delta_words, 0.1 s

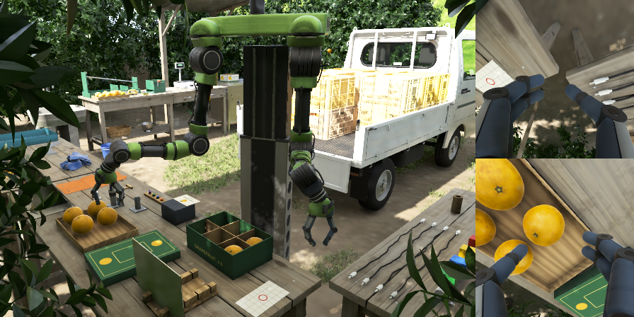R -560 643 1428, 1 100 0, 100 -1 3, 76, tips 0 -47 145, 12 46 147, -12 46 147. L 277 652 1104, -7 96 -26, 99 10 12, 29, tips 0 24 145, 12 -23 147, -12 -22 146. Base. Camera 1590, 0 30 95, 100 1 0

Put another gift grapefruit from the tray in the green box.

R left 24 down 17 away 13 cw 6 open 1t500500500i500500500m500500500 L right 0 open 1t500501500i500500500m500500500 B500500500
